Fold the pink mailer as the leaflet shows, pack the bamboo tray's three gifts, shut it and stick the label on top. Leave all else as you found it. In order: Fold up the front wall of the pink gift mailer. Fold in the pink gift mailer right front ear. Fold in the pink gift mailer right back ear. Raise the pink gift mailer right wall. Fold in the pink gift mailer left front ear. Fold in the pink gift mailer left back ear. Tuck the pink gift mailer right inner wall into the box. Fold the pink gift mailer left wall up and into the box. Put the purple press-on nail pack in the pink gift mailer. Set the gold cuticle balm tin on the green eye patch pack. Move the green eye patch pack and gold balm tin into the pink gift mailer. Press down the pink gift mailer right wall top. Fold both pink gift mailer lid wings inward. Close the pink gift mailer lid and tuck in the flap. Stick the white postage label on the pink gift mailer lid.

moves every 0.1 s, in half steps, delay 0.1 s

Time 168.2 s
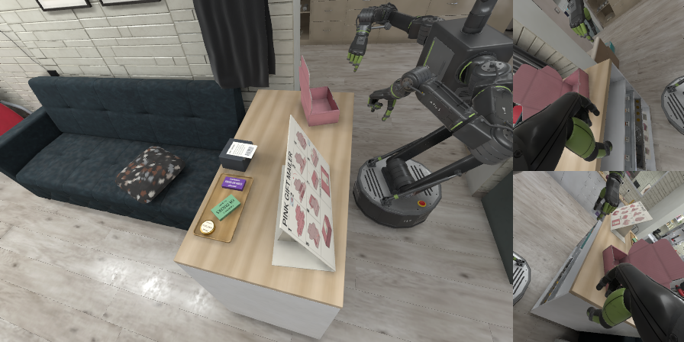C549 R604656548490599502464498407021t515521625i515573625m506543574r490540566l479539559e658627629 L602658454491600496533499406035t515488624i515419625m506457574r490460566l479461560e650633373

L504496498
L504496498
L504496498
hold
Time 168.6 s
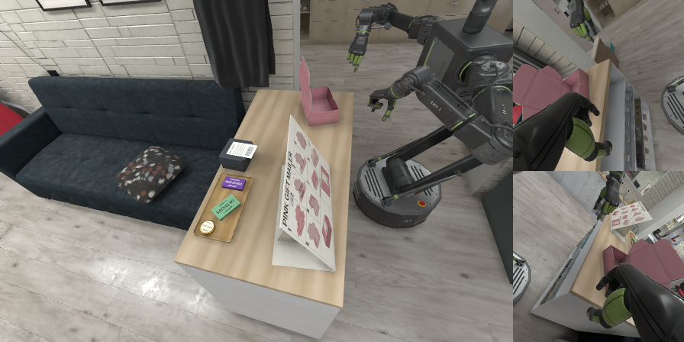C549 R604656548490599502464498407021t515521625i515573625m506543574r490540566l479539559e658627629 L602657453491600496533499405035t515488624i515419625m506457574r490460566l479461560e651633373

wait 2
Lt500502501i500497501m500500503
Lt500508501i501491501m499497517r500501508l500501503
Lt500517500i504482500m498478540r499493535l501501521
Lt500520499i505481499m498456544r495462553l498483543
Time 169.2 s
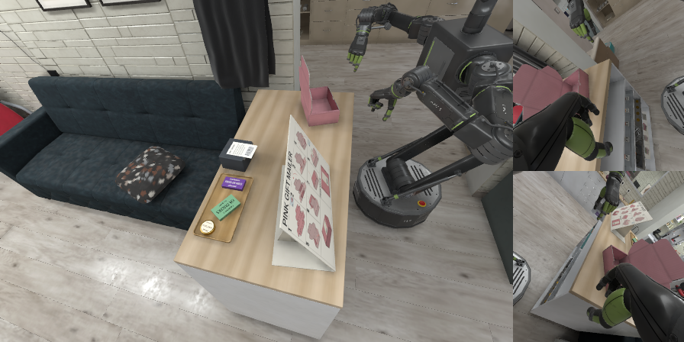C549 R604656548490599502464498407021t515521625i515573625m506543574r490540566l479539559e658627629 L602657453491600496533499405040t515490625i515415626m506457580r490461568l479461561e651633373

Lt500517498i503489499m499447532r498438544l493447542
Li502493498m500459511r499442519l490438521
Lm500478501r501473502l495458501
Lm500490499r500488498l499480493
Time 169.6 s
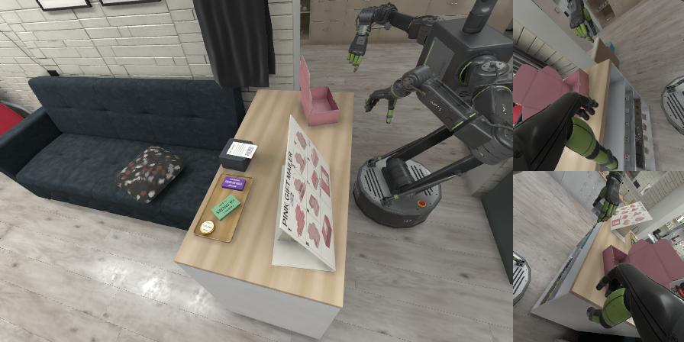C549 R604656548490599502464498407021t515521625i515573625m506543574r490540566l479539559e658627629 L602657453491600496533499405096t515512623i520396625m504400626r488400623l471408608e651633373

Li501499500l501492496
hold
hold
Lr500499500
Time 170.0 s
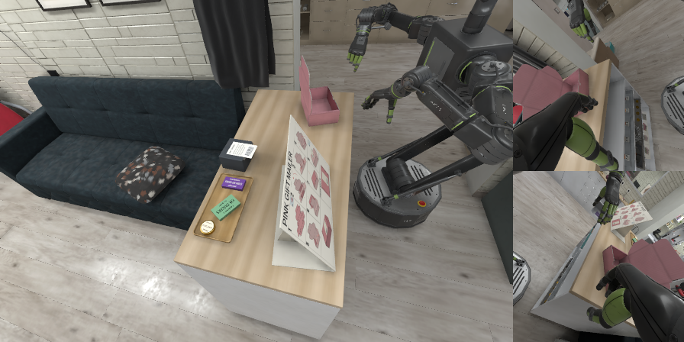C549 R604656548490599502464498407021t515521625i515573625m506543574r490540566l479539559e658627629 L602657453491600496533499405096t515512623i521394624m504394625r487394622l472396603e651633373

hold
Rt500496500i500505501m500500504r500500501
Rt500486501i501512501m499502519r499499514l501498505
Rt500476501i501525500m497522542r498511539l500500526
Rt501474499i505527498m497555545r495544553l497524546
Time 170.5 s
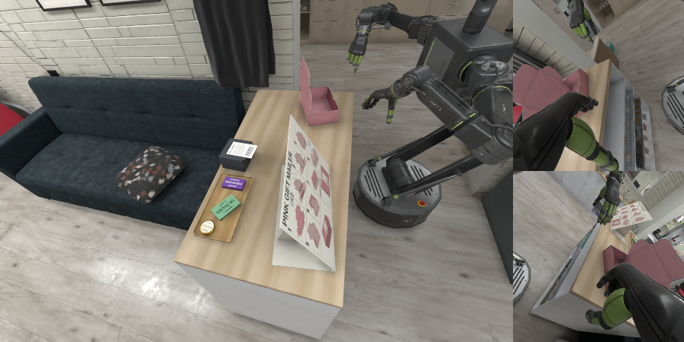C549 R604656548490599502464498407043t514508626i516586627m505546597r490539583l480536568e658627629 L602657453491600496533499405096t515512623i521394624m504394625r487393622l472396602e651633373

Rt501480497i505519498m499553529r498564539l492559539
Rm500536508r499548516l492563515
Ri502503500m501518500r501525501l496540496
Rr501511498l500513495
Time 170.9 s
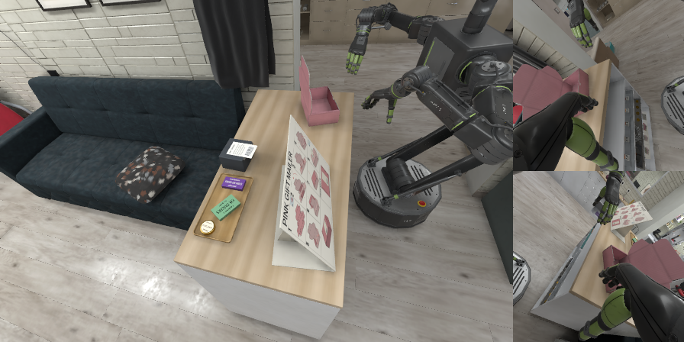C549 R604656548490599502464498407096t515489623i520605624m504599626r487598623l472595607e658627629 L602657453491600496533499405096t515512623i521394624m504394625r487393622l472396602e651633373

Rr500507499l501504498
Rr500504499l500503498
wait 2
Rl499502499
hold
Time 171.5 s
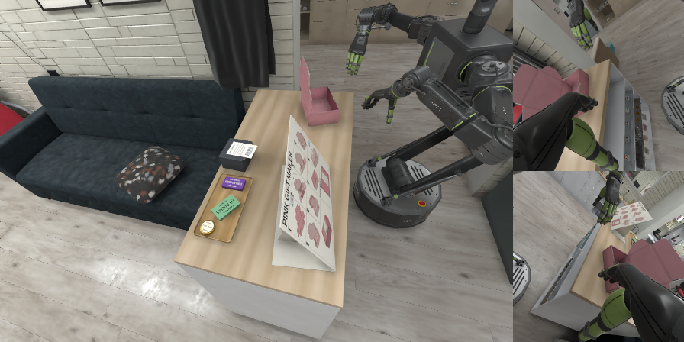C549 R604656548490599502464498407096t516488623i521605625m504606626r488607622l473602603e658627629 L602657453491600496533499405096t515512623i521394624m504394625r487393622l472396602e651633373

hold
hold
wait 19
B500501500
B499504498
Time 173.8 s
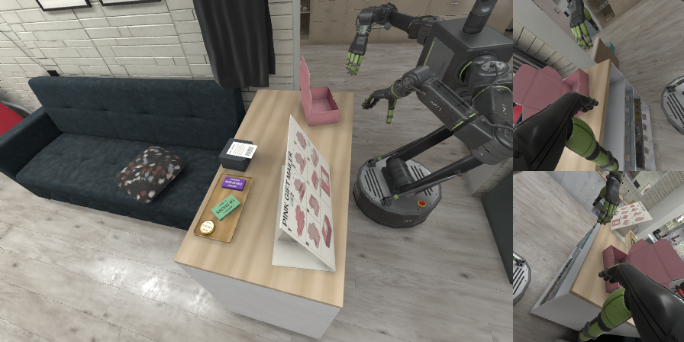C549 R604656548490599502464498407096t516488623i521605625m504606626r488607622l472604602e658627629 L602657453491600496533499405096t515512623i521394624m504394625r487393622l472396602e651633373

B498507496
B498511495
B498515494
R503498497 B497518492
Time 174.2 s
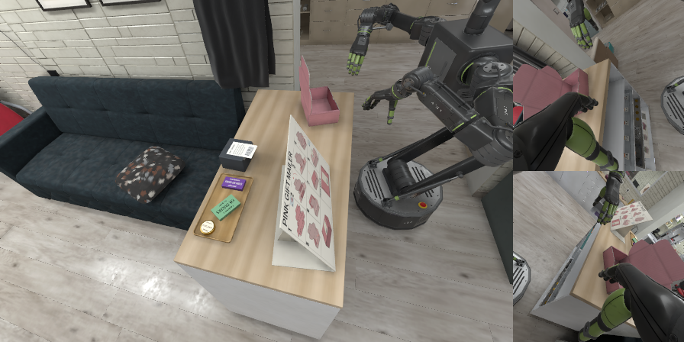C549 R606656545490599502463498407096t516488623i521605625m504606626r488607622l472604602e661627625 L602657450491600496531499405096t515512623i521394624m504394625r487393622l472396602e650633369

B496521491
B495525489
B494528488
B494530486
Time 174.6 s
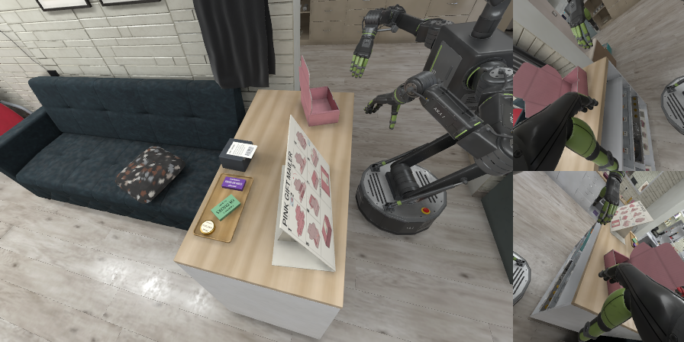C549 R609656539490599502460498408096t516488623i521605625m504606626r488607622l472604602e665627618 L602657444491600496529499404096t515512623i521394624m504394625r487393622l472396602e648633362

B494534485
B494538483
B493541482
L501500496 B492543481
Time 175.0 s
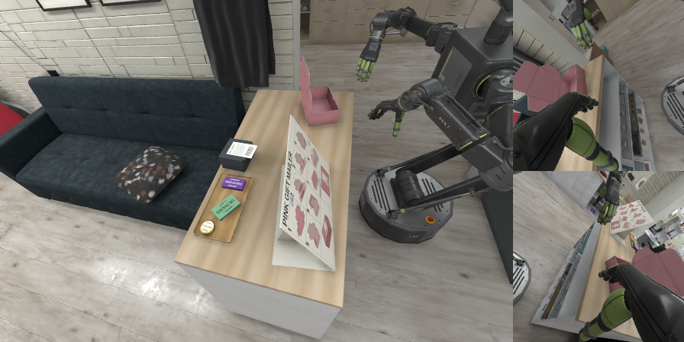C549 R613656527490599502456498410096t516488623i521605625m504606626r488607622l472604602e673628604 L602657433491600497524499403096t515512623i521394624m504394625r487393622l472396602e644633350

B492545480
B491548479
B491551478
B491553477
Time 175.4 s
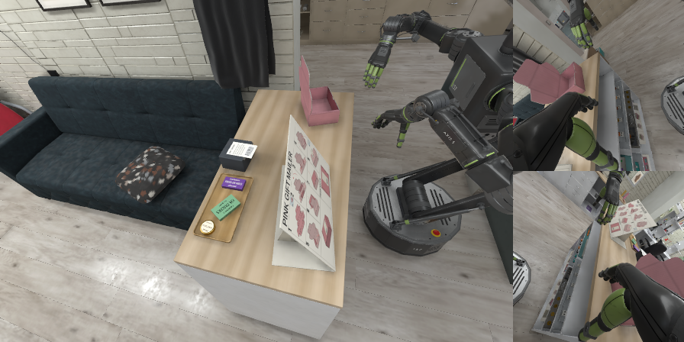C549 R619656509490599503449498414096t516488623i521605625m504606626r488607622l472604602e685627580 L601657416491600497517499401096t515512623i521394624m504394625r487393622l472396602e636633328

B490556475
B490558474
B490559474
B489562473
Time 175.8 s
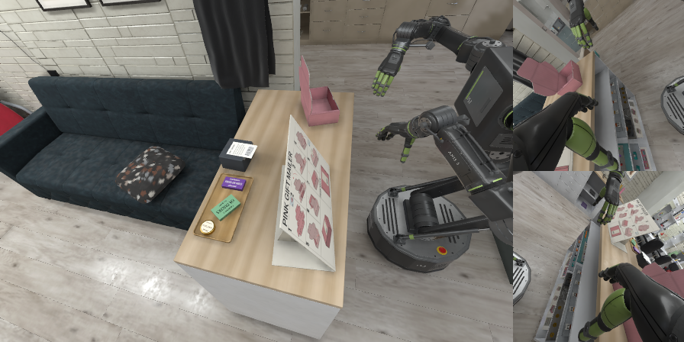C549 R623656492491599504444498417096t516488623i521605625m504606626r488607622l472604602e693627562 L599657400491600498510499401096t515512623i521394624m504394625r487393622l472396602e629633313

B489563472
B489564471
B489566471
B488568470
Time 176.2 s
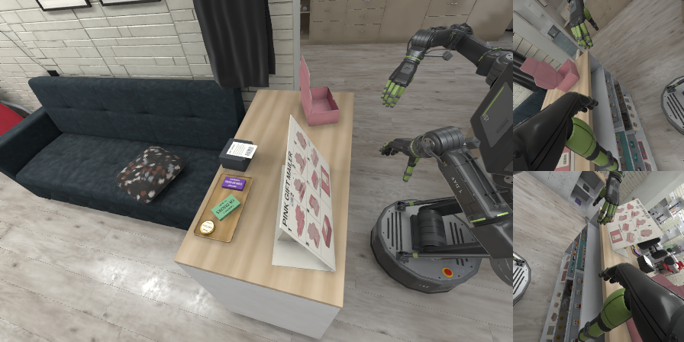C549 R627656467491599505436498423096t516488623i521605625m504606626r488607622l472604602e704627526 L594657378490600499500499400096t515512623i521394624m504394625r487393622l472396602e614633286

B488569470
B488570469
B489570469
B489570469
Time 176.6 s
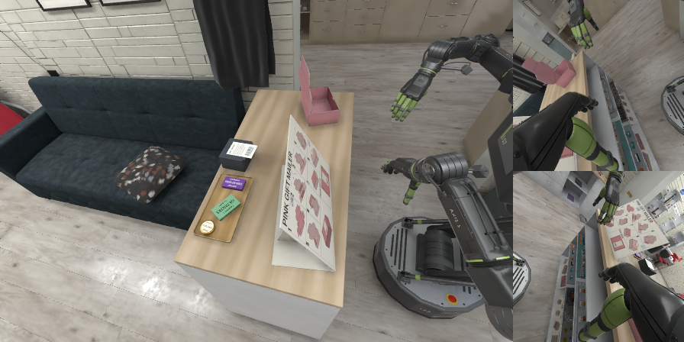C549 R628656446491599506430498429096t516488623i521605625m504606626r488607622l472604602e709627502 L588657359490600500492499400096t515512623i521394624m504394625r487393622l472396602e602633269

B488572469
B488572468
B488571469
B488571468
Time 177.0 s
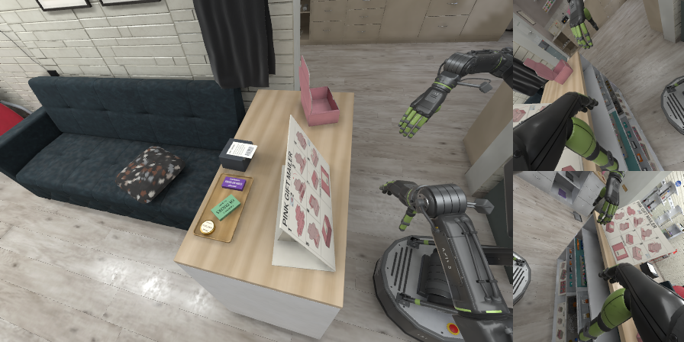C549 R627656421492599506423498436096t516488623i521605625m504606626r488607622l472604602e713627469 L579657339490600501482499402096t515512623i521394624m504394625r487393622l472396602e584633248

B488570469
B488571469
B488569469
B488568470
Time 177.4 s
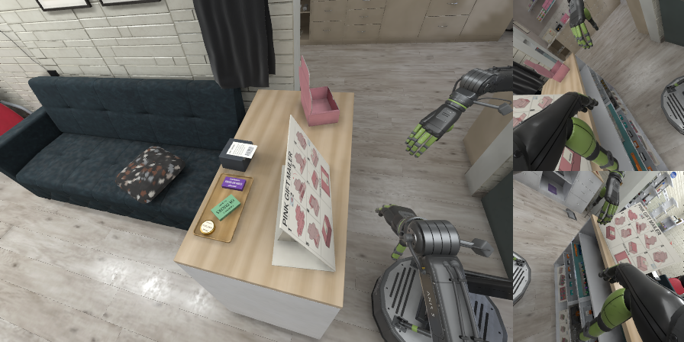C549 R623656393493599507417498445096t516488623i521605625m504606626r488607622l472604602e714627428 L567657317491600502472499404096t515512623i521394624m504394625r487393622l472396602e560633223

B489567470
B489567471
B489566471
B489564472
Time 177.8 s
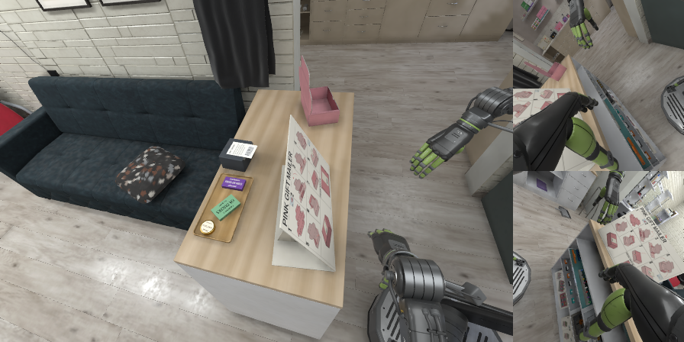C549 R619656373493599508413498452096t516488623i521605625m504606626r488607622l472604602e713627404 L556657302491600502464499407096t515512623i521394624m504394625r487393622l472396602e544633211

B489562472
B489560473
B490558475
B491556476
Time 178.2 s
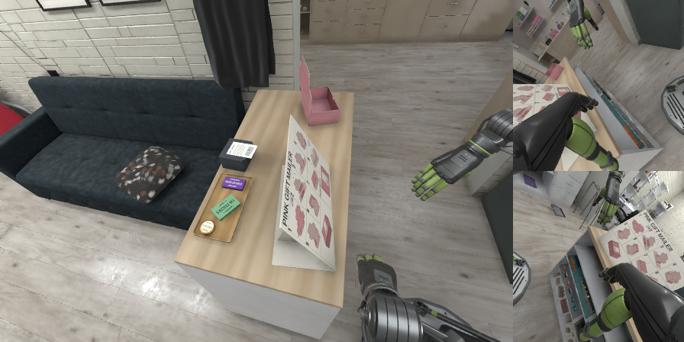C549 R612656352494599508409498459096t516488623i521605625m504606626r488607622l472604602e708627375 L544657286491600503457499410096t515512623i521394624m504394625r487393622l472396602e524633197

B491554476
B491552477
B491549478
B492546479
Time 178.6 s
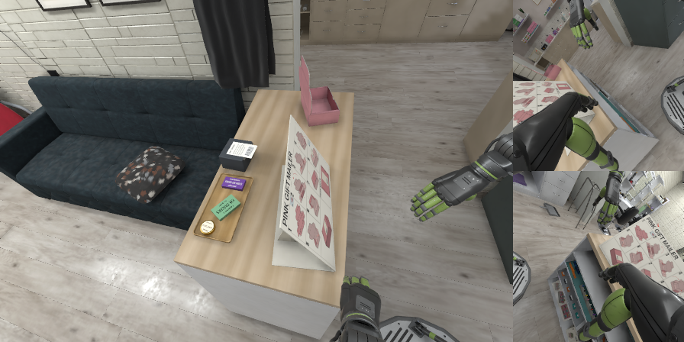C549 R604656333495599509406498467096t516488623i521605625m504606626r488607622l472604602e701627345 L530658273491600504449499414096t515512623i521394624m504394625r487393622l472396602e501633184

B492544481
B492541482
B493538483
B494535484
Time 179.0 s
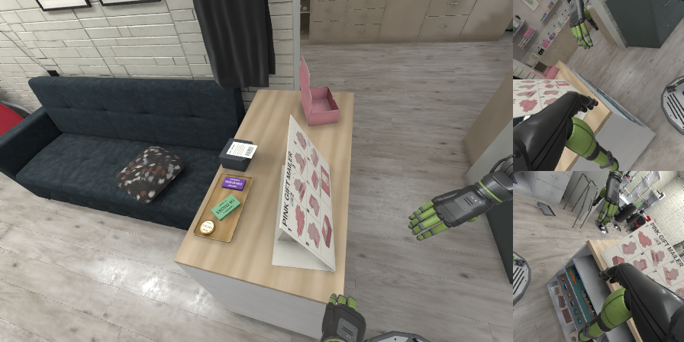C549 R598656322495599509404498471096t516488623i521605625m504606626r488607622l472604602e696627330 L522658265492600505445499416096t515512623i521394624m504394625r487393622l472396602e490633178

B494532486
B495528488
B495525489
B496522490
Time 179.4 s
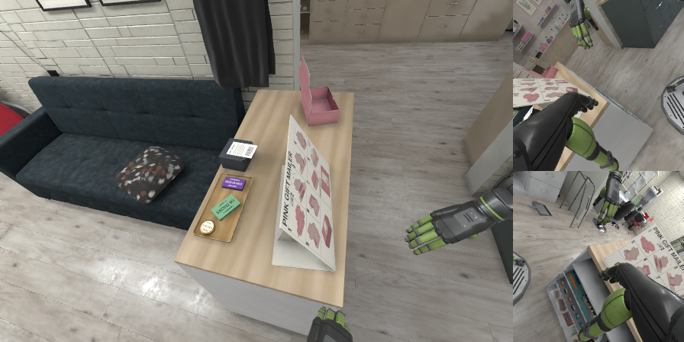C549 R593656311496599509403498476096t516488623i521605625m504606626r488607622l472604602e690627313 L513658258492600505441499419096t515512623i521394624m504394625r487393622l472396602e476633173

B496518492
B497515493
B498512495
B499509496
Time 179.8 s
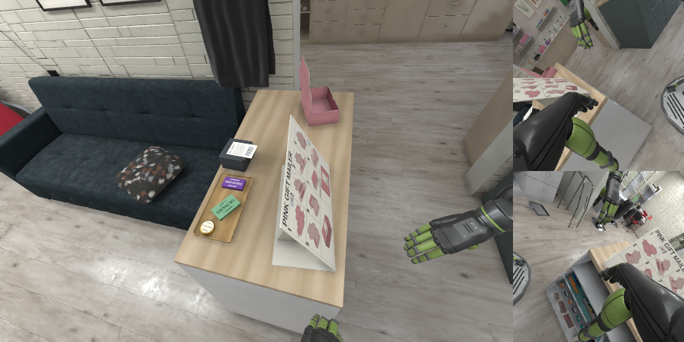C549 R590656307496599509402498478096t516488623i521605625m504606626r488607622l472604602e687627307 L510657255492600505440499420096t515512623i521394624m504394625r487393622l472396602e470633170

B499505498
hold
hold
hold
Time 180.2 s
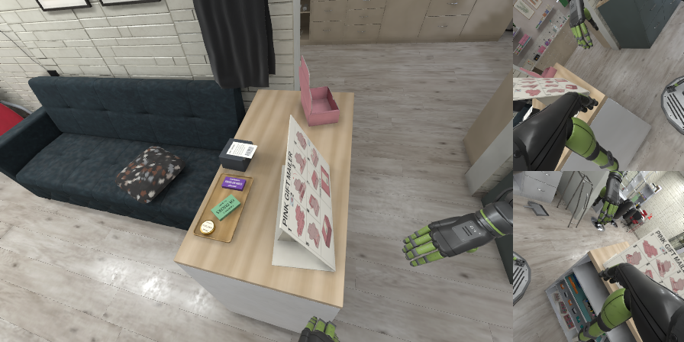C549 R589656306496599509402498478096t516488623i521605625m504606626r488607622l472604602e687627305 L509658255492600505439499420096t515512623i521394624m504394625r487393622l472396602e469633170

hold
hold
hold
hold
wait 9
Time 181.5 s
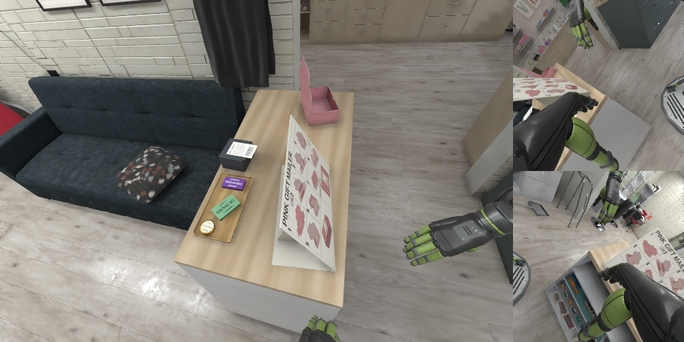C549 R589656306496599509402498478096t516488623i521605625m504606626r488607622l472604602e687627305 L509657255492600505439499420096t515512623i521394624m504394625r487393622l472396602e469633170

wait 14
B500504497
B501509493
B501514489
B502519485
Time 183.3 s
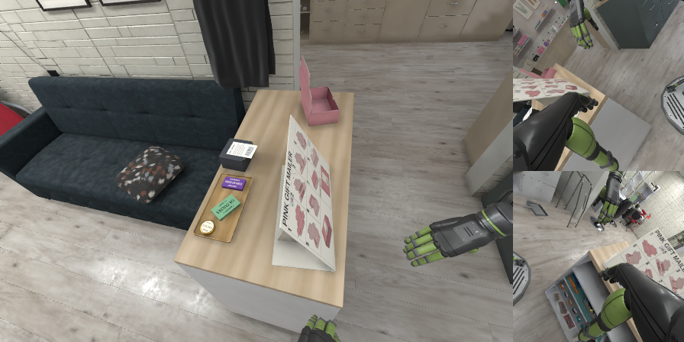C549 R589656305496599509402498480096t516488623i521605625m504606626r488607622l472604602e686627304 L508657255492600505438499421096t515512623i521394624m504394625r487393622l472396602e467633171

B502524481
B503530477
B504534473
B504539469
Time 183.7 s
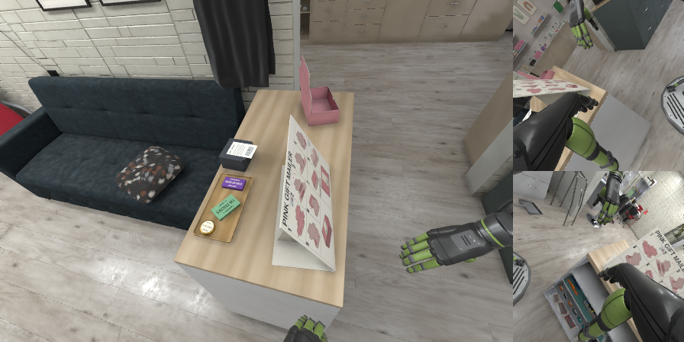C549 R585656300496599509401498486096t516488623i521605625m504606626r488607622l472604602e682627294 L501657256492600506433499425096t515512623i521394624m504394625r487393622l472396602e456633173

B505543465
B506548462
B506551459
B506554457
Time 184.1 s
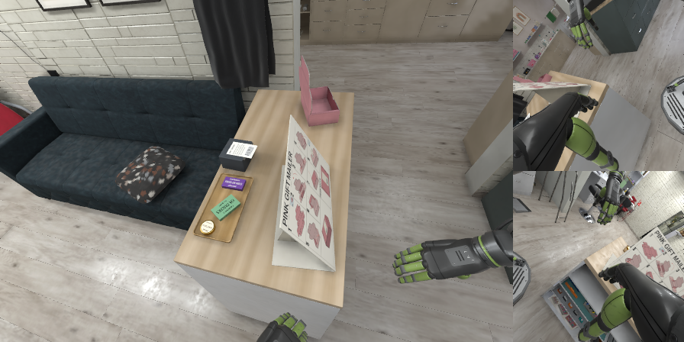C549 R578656293498599510400498497096t516488623i521605625m504606626r488607622l472604602e674627277 L489657258493600506426499433096t515512623i521394624m504394625r487393622l472396602e436633181

B507557454
B508561452
B508563450
B508565448
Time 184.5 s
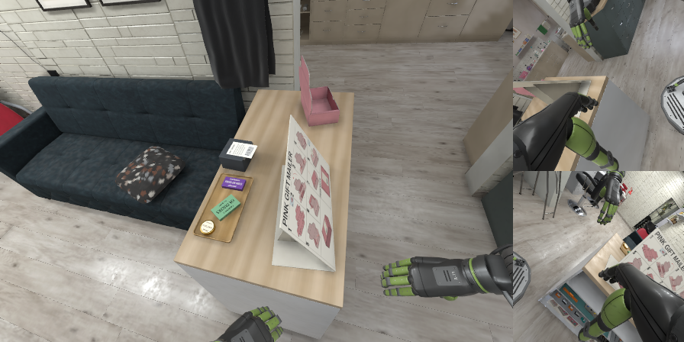C549 R567656284499599510401498511096t516488623i521605625m504606626r488607622l472604602e661627255 L474657262494600507417499445096t515512623i521394624m504394625r487393622l472396602e412633193

B508566446
B509568446
B509568446
B509568446
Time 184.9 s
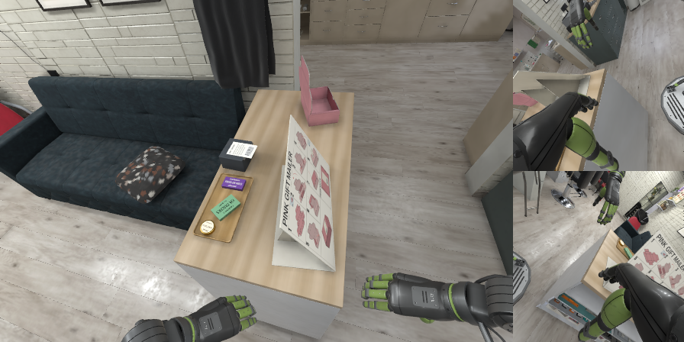C549 R551656275501599510404498529096t516488623i521605625m504606626r488607622l472604602e635627227 L456657271495600509408499461096t515512623i521394624m504394625r487393622l472396602e379633217

B509568445
B509567446
B508566447
B508565448
